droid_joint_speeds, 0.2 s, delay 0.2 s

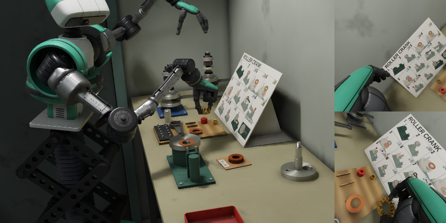R joints 56 22 -47 101 47 -79 8, 527 13 126, 1 0 -100, 69 72 1, 23, tips 15 20 124, 15 72 125, 6 44 64, -9 41 58, -21 40 52. L joints 105 71 -60 112 82 -94 38, 480 294 384, 0 -1 -100, -100 1 0, 96, tips 15 12 123, 21 -106 124, 4 -106 125, -13 -107 122, -28 -104 102. Torso joints 228. Base. Camera 581 -1564 660, -12 94 -32, 99 10 -8

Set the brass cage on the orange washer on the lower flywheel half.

[-0.18, 0.55, 0.42, 0.40, 0.39, -0.14, -0.05, 0.92, 0.000, 0.000, 0.000, 0.000, 0.000, 0.000, 0.000, 0.000, 0.000, 0.000, 0.000, 0.000, -0.003, 0.008, -0.007, 0.00, 0.00, 0.00, 0.00, 0.00, 0.00, 0.00, 0.00, 0.000, 0.000, 0.000, 0.000, 0.000, 0.000, 0.000, 0.000, 0.000, 0.000, 0.000, 0.000, 0.000, 0.000, 0.000, 0.000, 0.000, 0.000, 0.00]
